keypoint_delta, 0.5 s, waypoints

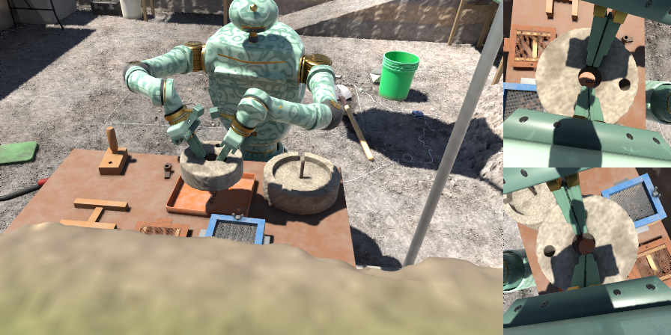R -139 660 977, 45 88 -12, -25 0 -97, 1. L -75 661 961, -45 88 12, 26 1 97, 1. Base. Camera 863, 1 59 81, 100 -2 0

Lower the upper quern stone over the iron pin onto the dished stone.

R499493502508500528494499472 L501493504507501526491500470 B415589553
